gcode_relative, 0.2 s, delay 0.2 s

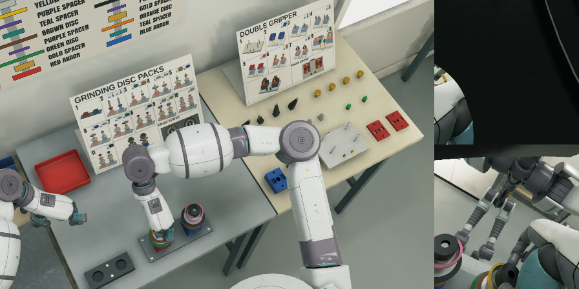R 560 57 155, 0 0 -100, -99 10 0, 17, tips 25 32 133, 26 83 135, 8 56 78. L 679 308 215, 0 0 -100, 41 91 0, 29, tips 24 -24 133, 25 -92 135, 9 -54 92. Base. Camera 86 334 1676, 36 -33 -87, -50 -86 11

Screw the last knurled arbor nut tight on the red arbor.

T1 G91 G1 X1.9 Y-0.7 Z-0.1 A-0.3 B0.1 C-22.9 S2.1
T2 G91 G1 X0.0 Y0.0 Z0.0 A0.0 B0.0 C0.0 S28.7
